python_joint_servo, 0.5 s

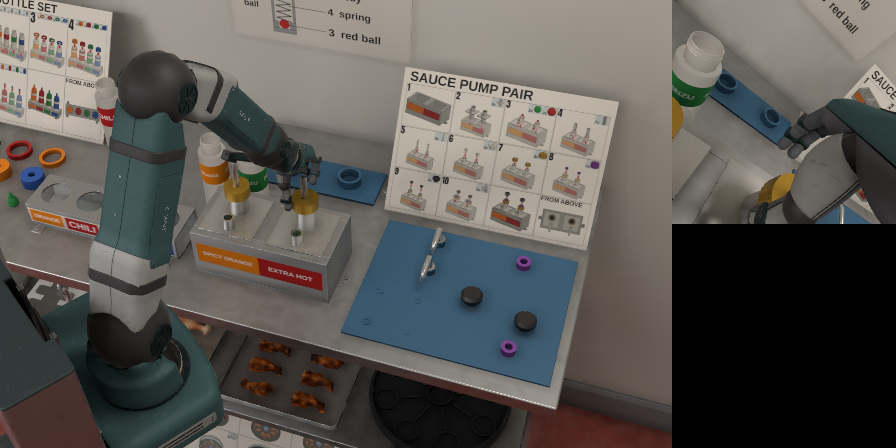R joints -26 22 124 -2 0, 506 237 174, 0 0 -100, 89 45 0, 64, tips 14 5 124, 21 85 125, 4 85 125. Torso joints 674. Base. Camera -165 -826 1350, 41 57 -71, 80 -61 -3
arm.servo_j([-0.458, 0.379, 2.159, -0.043, -0.005])
arm.gripper.move(0.064)
arm.move_thumb(0.014, 0.005, 0.124)
arm.move_index(0.021, 0.085, 0.125)
arm.move_middle(0.004, 0.085, 0.125)
torso.move(0.674)
base.move(0.000, 0.000, 0.000)

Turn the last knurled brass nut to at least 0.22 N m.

arm.servo_j([-0.375, 0.300, 2.288, -0.094, 0.002])
arm.gripper.move(0.061)
arm.move_thumb(0.016, 0.009, 0.124)
arm.move_index(0.021, 0.086, 0.125)
arm.move_middle(0.004, 0.084, 0.125)
base.move(0.000, 0.000, 0.001)
